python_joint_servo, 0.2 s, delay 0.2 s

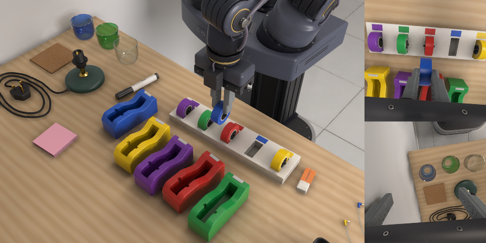R joints -8 8 -14 79 -18 91 -6, 419 -343 308, 0 0 -100, 0 100 0, 110. L joints 5 23 3 95 -23 64 16, 468 275 142, 0 0 -100, -13 99 0, 18. Torso joints 441. Camera 929 686 743, -44 -52 -73, -74 67 -3
right.servo_j([-0.137, 0.141, -0.238, 1.387, -0.315, 1.582, -0.107])
right.gripper.move(0.110)
left.servo_j([0.081, 0.393, 0.050, 1.651, -0.407, 1.120, 0.285])
left.gripper.move(0.018)
torso.move(0.441)

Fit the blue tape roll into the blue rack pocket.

left.servo_j([0.219, 0.317, 0.001, 1.745, -0.392, 1.039, 0.124])
left.gripper.move(0.000)
